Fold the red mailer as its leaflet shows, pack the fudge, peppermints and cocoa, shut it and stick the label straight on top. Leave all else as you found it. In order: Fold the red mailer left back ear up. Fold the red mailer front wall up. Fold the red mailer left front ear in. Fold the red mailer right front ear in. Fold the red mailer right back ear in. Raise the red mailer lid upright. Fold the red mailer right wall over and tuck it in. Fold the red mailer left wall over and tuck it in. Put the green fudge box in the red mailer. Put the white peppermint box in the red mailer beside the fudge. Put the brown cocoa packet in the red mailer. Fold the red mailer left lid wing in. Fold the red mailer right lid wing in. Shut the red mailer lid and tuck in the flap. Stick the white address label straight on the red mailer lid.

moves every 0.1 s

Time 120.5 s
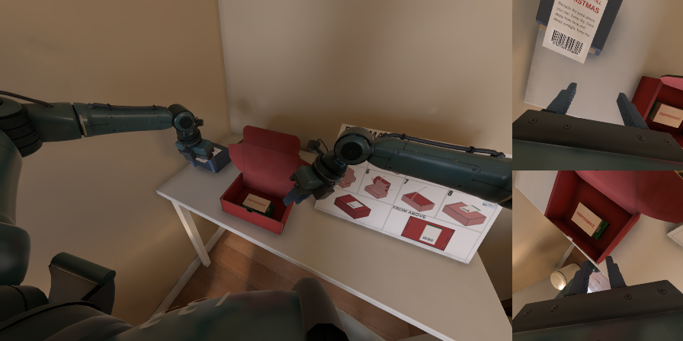C541 R522594324459590511585534540030e606542274 L450602373508598519594499465074e397530308

R520491493494524517500e532507467
R520491494494524517500e529504466
R520491494494524517500e526508464
R520492494494524517500e524507463
R519492495495522515500e520506465 L500500500
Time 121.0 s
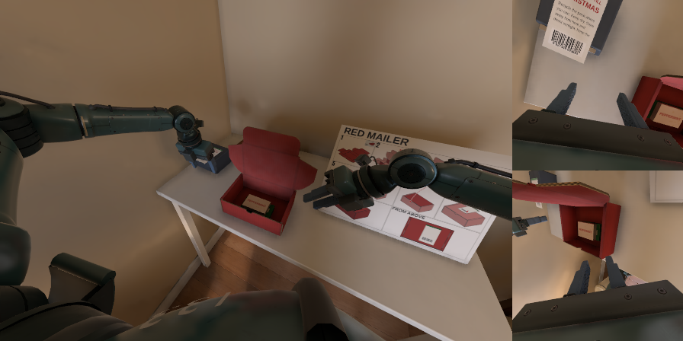C541 R534589320438574527575566492030e621546255 L450603373508598519594499465074e397530308

R512495497497513509500e511502479
R504498499e503501493
Re500500500
hold
hold
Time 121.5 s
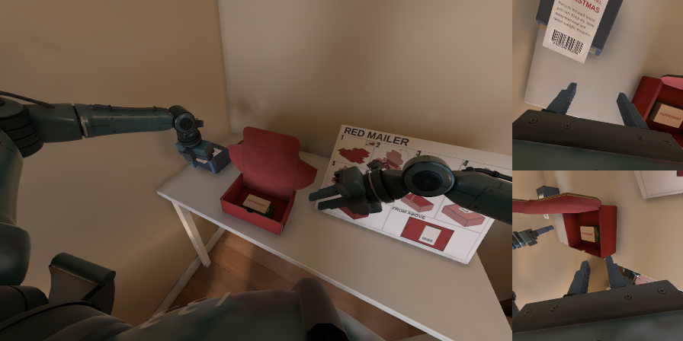C541 R536588320437571531570569485030e624547249 L450603373508598519594499465074e397530308

hold
R499500500 L499500499 B500500499
R498500500 L497500498 B501500498
R497500500500499500500 L495500498500499500500 B501500496
R496500500 L494500497500498500500 B501501494
R496500500500498500500 L493500495 B502501493
